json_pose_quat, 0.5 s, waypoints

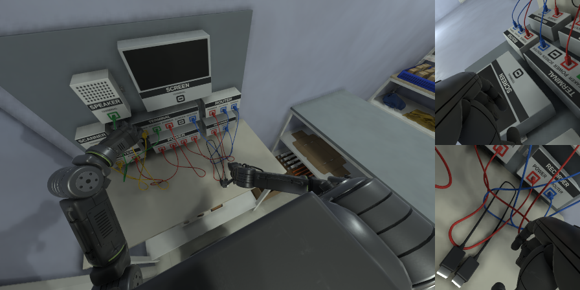R 386 -233 909, 0 0 -100, 98 -21 0, 30, tips 13 10 91, 13 69 91, 5 37 62, -9 34 55, -18 32 50. L 539 97 1239, 98 5 -18, -5 100 0, 14, tips 14 -21 90, 14 -58 91, 5 -37 62, -8 -34 55, -18 -33 50. Base. Head -25 52. Camera 121 -33 1575, 56 -26 -79, -42 -91 0
{"right": {"position": [0.386, -0.233, 0.909], "rotation": [0.001, 0.777, 0.629, 0.000], "gripper": 0.030, "thumb": [0.013, 0.010, 0.091], "index": [0.013, 0.069, 0.091], "middle": [0.005, 0.037, 0.062], "ring": [-0.009, 0.034, 0.055], "little": [-0.018, 0.032, 0.050]}, "left": {"position": [0.539, 0.097, 1.239], "rotation": [0.642, -0.020, 0.767, 0.016], "gripper": 0.014, "thumb": [0.014, -0.021, 0.090], "index": [0.014, -0.058, 0.091], "middle": [0.005, -0.037, 0.062], "ring": [-0.008, -0.034, 0.055], "little": [-0.018, -0.033, 0.050]}, "base": [0.000, 0.000, 0.000], "head": [-0.434, 0.908]}

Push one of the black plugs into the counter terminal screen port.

{"right": {"position": [0.384, -0.203, 0.863], "rotation": [0.011, 0.757, 0.653, -0.011], "thumb": [0.013, 0.010, 0.090], "middle": [0.005, 0.036, 0.062]}, "left": {"rotation": [0.641, -0.021, 0.767, 0.016], "ring": [-0.008, -0.035, 0.054]}, "base": [0.000, 0.000, 0.001]}
